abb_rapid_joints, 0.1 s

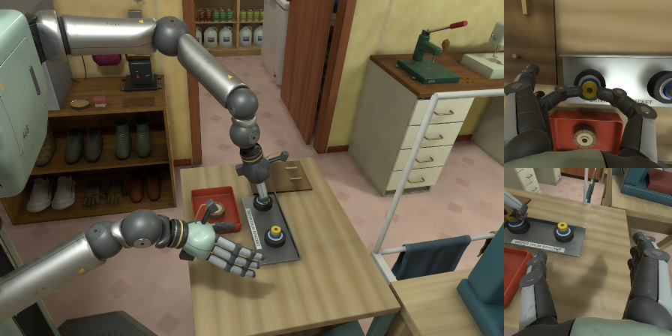R joints -19 6 -22 129 24 -45 68, 524 -145 124, 88 7 -47, 17 -97 17, 126, tips 0 -76 145, 23 74 147, 0 74 147, -23 74 147. L joints 89 14 -110 77 -65 -14 -121, 641 77 71, 29 5 -95, -7 -99 -7, 19, tips 0 21 130, 23 -78 145, 0 -15 132, -23 -79 145. Torso joints 831. Base. Camera 397 -691 769, 20 77 -60, 97 -22 4
T_ROB_R: MoveAbsJ [-18.9,5.7,-21.6,128.8,23.8,-45.0,68.1], vmax, fine, tool0;
T_ROB_R: g_MoveTo 126.1;
T_ROB_R: Set_thumb [0.0,-75.8,144.8];
T_ROB_R: Set_index [23.0,73.7,146.7];
T_ROB_R: Set_middle [0.0,73.7,146.7];
T_ROB_R: Set_ring [-23.0,73.7,146.7];
T_ROB_L: MoveAbsJ [88.5,13.9,-109.7,77.0,-65.1,-13.7,-121.3], vmax, fine, tool0;
T_ROB_L: g_MoveTo 18.8;
T_ROB_L: Set_thumb [0.0,21.3,129.9];
T_ROB_L: Set_index [23.0,-77.9,144.9];
T_ROB_L: Set_middle [0.0,-15.2,132.4];
T_ROB_L: Set_ring [-23.0,-78.6,144.6];
Set_torso [830.5];
Set_base [0.0,0.0,0.0];

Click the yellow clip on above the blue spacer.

T_ROB_R: Set_thumb [0.0,-75.4,144.9];
T_ROB_R: Set_index [23.0,73.6,146.8];
T_ROB_R: Set_middle [0.0,73.6,146.8];
T_ROB_R: Set_ring [-23.0,73.6,146.8];
T_ROB_L: MoveAbsJ [88.5,13.9,-109.8,77.0,-65.1,-13.6,-121.3], vmax, fine, tool0;
T_ROB_L: g_MoveTo 26.8;
T_ROB_L: Set_thumb [0.0,25.3,128.9];
T_ROB_L: Set_index [23.0,-90.9,137.9];
T_ROB_L: Set_middle [0.0,-21.2,131.4];
T_ROB_L: Set_ring [-23.0,-90.6,137.6];
